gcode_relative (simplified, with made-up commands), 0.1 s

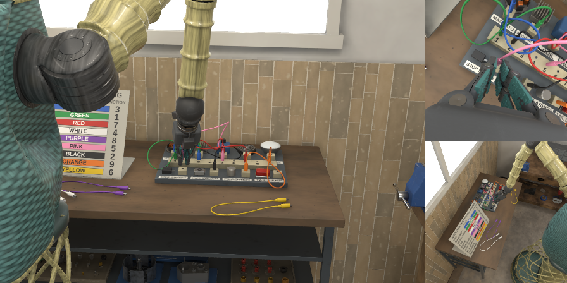R 723 -270 93, 46 20 -86, 39 -92 0, 10. Base. Camera -932 -658 775, 92 16 -35, 18 -98 2

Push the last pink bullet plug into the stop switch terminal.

G91 G1 X-0.2 Y-0.1 Z-1.2 A0.0 B0.0 C0.0 S0.0
